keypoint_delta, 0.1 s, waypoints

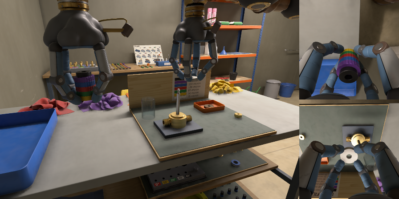R 142 114 587, 1 100 0, -89 1 45, 41, tips 0 -30 178, 30 0 179, 0 31 178, -30 0 179. L -155 120 399, 0 100 0, 88 0 -48, 41, tips 0 30 179, 31 0 179, 0 -31 179, -30 0 179. Camera 331, -1 33 95, 100 2 0

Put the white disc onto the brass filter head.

R471504498484501507510499495t500508496i488500494m500489495r512500494 L500500500488499507513500492t500494497i491499496m502510496r507498497
